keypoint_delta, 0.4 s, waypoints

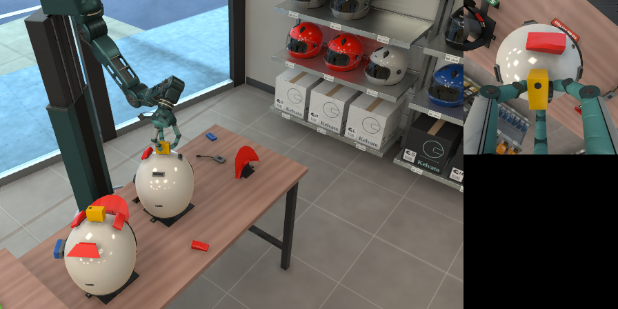R -282 1107 1449, -2 97 -23, 57 20 80, 40, tips 0 -30 151, 26 15 151, -22 13 151. Base. Camera 1424, -1 62 78, 100 1 0

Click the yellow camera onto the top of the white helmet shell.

R504469510498499494502502508t500497500i503502500m498501500 B500500500
